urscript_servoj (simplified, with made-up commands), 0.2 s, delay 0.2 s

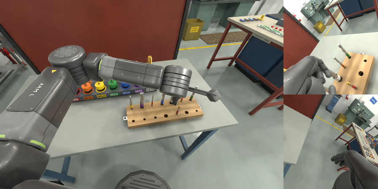R joints -39 87 91 102 92 -102 10, 327 -509 353, 0 0 -100, 100 0 0, 96, tips 15 -12 123, 21 106 124, 4 106 125, -13 107 122, -28 104 102. L joints 93 13 -89 111 50 -87 84, 432 -73 139, 7 -1 -100, -96 26 -7, 10, tips 18 -29 106, 17 -65 108, 6 -43 74, -10 -40 66, -21 -39 60. Torso joints 290. Base. Head 11 46. Camera 90 11 529, 65 13 -75, 18 -98 -1
right: servoj([-0.6849, 1.5200, 1.5826, 1.7882, 1.6052, -1.7753, 0.1702])
right: rq_move(0)
right: set_thumb([0.015, -0.012, 0.123])
right: set_index([0.021, 0.106, 0.124])
right: set_middle([0.004, 0.106, 0.125])
right: set_ring([-0.013, 0.107, 0.122])
right: set_little([-0.028, 0.104, 0.102])
left: servoj([1.6215, 0.2187, -1.5549, 1.9380, 0.8699, -1.5134, 1.4741])
left: rq_move(229)
left: set_thumb([0.018, -0.029, 0.106])
left: set_index([0.017, -0.065, 0.108])
left: set_middle([0.006, -0.043, 0.074])
left: set_ring([-0.010, -0.040, 0.066])
left: set_little([-0.021, -0.039, 0.060])
set_torso([0.290])
set_base([0.000, 0.000, 0.0000])
set_head([0.1835, 0.8065])

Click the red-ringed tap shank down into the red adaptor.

right: servoj([-0.6851, 1.5202, 1.5824, 1.7903, 1.6057, -1.7748, 0.1722])
left: servoj([1.5688, 0.1663, -1.6139, 1.8922, 0.7942, -1.4507, 1.4896])
left: rq_move(228)
left: set_thumb([0.018, -0.030, 0.106])
left: set_middle([0.006, -0.044, 0.074])
left: set_ring([-0.010, -0.040, 0.065])
